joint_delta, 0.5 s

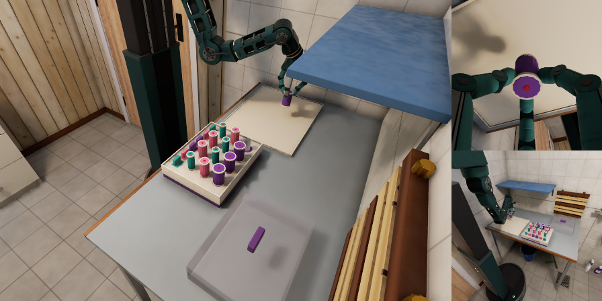R joints -19 14 105 15 -81 159, 477 168 971, 1 0 -100, -74 -67 -1, 29, tips 0 -23 151, 20 11 151, -20 11 151. Torso joints 794. Base. Camera 776 -705 1468, -41 60 -68, 81 59 4

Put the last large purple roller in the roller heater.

R683476606468423555485t500520490i476485485m524485485 B500500500
